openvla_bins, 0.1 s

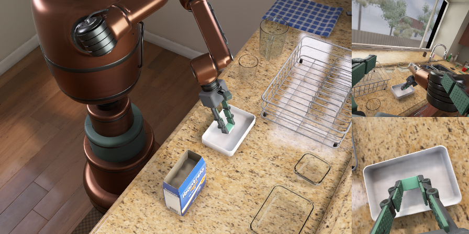R 192 28 1493, 38 74 55, -56 66 -50, 35. L 109 -612 1444, 27 78 -57, -96 23 -14, 138. Camera 1235, -6 -63 -77

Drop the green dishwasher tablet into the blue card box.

122 124 111 128 128 128 42 128 128 128 128 128 128 255
